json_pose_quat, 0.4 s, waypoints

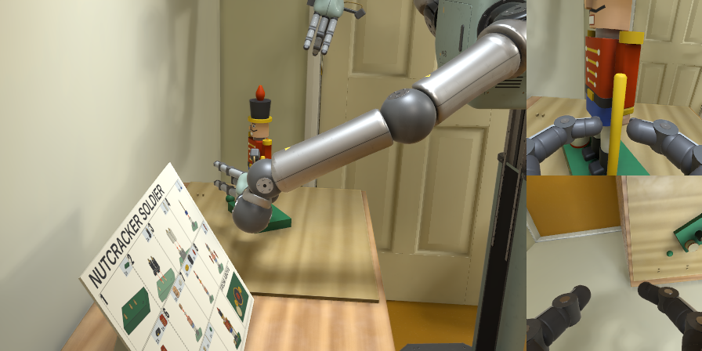R 441 -178 386, 23 -5 -97, 20 98 0, 44, tips 0 -32 145, 23 103 129, 0 30 146, -23 102 130. L 600 151 139, -13 -99 0, -99 13 -1, 20, tips 0 20 129, 23 -101 131, 0 -18 130, -23 -100 131. Base. Camera 668 1479 590, -5 -95 -32, -100 5 2
{"right": {"position": [0.441, -0.178, 0.386], "rotation": [0.120, 0.099, 0.988, -0.013], "gripper": 0.044, "thumb": [0.000, -0.032, 0.145], "index": [0.023, 0.103, 0.129], "middle": [0.000, 0.030, 0.146], "ring": [-0.023, 0.102, 0.130]}, "left": {"position": [0.600, 0.151, 0.139], "rotation": [0.529, 0.466, -0.533, 0.469], "gripper": 0.020, "thumb": [0.000, 0.020, 0.129], "index": [0.023, -0.101, 0.131], "middle": [0.000, -0.018, 0.130], "ring": [-0.023, -0.100, 0.131]}, "base": [0.000, 0.000, 0.000]}

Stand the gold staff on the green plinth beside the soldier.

{"right": {"thumb": [0.000, -0.031, 0.145], "ring": [-0.023, 0.103, 0.129]}, "left": {"position": [0.601, 0.151, 0.194], "rotation": [0.526, 0.465, -0.535, 0.471], "thumb": [0.000, 0.019, 0.129], "index": [0.023, -0.102, 0.130], "middle": [0.000, -0.017, 0.130], "ring": [-0.023, -0.102, 0.130]}}
